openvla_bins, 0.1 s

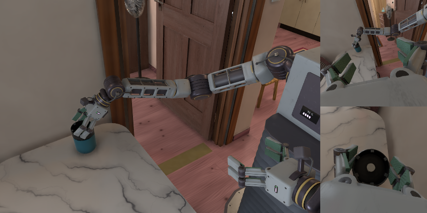R -337 85 1097, -67 70 24, -33 -57 75, 87. L 220 120 657, -47 -33 82, 87 -32 37, 112. Camera 850, 1 -80 -60

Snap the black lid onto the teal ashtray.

128 131 130 128 128 128 177 128 128 128 128 128 128 255
